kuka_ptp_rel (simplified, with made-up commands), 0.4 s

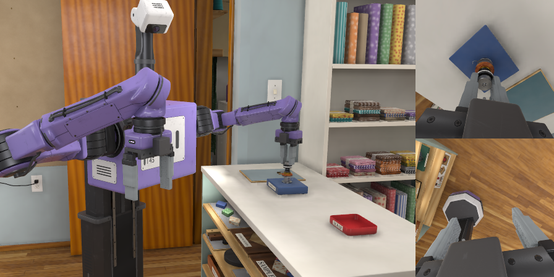R joints 94 77 112 113 40 150 157, 415 -356 232, 0 0 -100, 0 -100 0, 94. L joints 106 121 87 119 -45 -130 -47, 276 549 117, 0 0 -100, -100 4 0, 25. Torso joints 718. Base. Camera 1087 -1041 506, -59 79 -17, 80 61 1

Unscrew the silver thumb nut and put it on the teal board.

R: PTP_REL {A1 -0.25, A2 0.14, A3 0.12, A4 0.15, A5 0.20, A6 -0.31, A7 0.23}
L: PTP_REL {A1 -10.39, A2 0.08, A3 6.32, A4 -0.09, A5 -1.04, A6 7.41, A7 45.84}
L: GRIP(15.9)
SET_torso({t1 1.0})
